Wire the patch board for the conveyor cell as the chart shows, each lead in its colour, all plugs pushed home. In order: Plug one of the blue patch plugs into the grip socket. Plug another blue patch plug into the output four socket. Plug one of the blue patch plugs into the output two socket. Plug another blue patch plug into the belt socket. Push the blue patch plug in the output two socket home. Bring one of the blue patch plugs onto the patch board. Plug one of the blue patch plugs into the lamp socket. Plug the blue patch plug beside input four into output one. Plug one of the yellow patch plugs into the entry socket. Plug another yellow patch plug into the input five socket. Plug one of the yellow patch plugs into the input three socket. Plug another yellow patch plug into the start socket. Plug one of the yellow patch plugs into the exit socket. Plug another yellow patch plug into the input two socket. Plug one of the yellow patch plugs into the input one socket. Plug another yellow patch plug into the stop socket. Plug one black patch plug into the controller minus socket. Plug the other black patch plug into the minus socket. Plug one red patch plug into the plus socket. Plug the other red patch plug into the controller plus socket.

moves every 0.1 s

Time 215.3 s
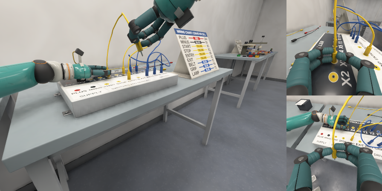C523 R494503333432560541552500585005t500487630i512508630m488512631e604470286 L460531384573513567567498426006t500512629i512490631m488489631e403521271 E500523

L499502499499500501500t500499500i500501500m500501500
L500500500t500501500i500499500m500499500
L500500500t500503500i500497500m500497500
L500500500t500504499i500496499m500496499
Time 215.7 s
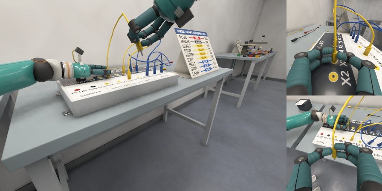C523 R493502333432560541552500585005t500487630i512508630m488512631e604470286 L460530383573514567567498426009t500514630i512489632m488487631e402521270 E500523

Lt500505499i500493499m500495499
L499500499m500497500
L498500498t500501500i500497500
L495499495
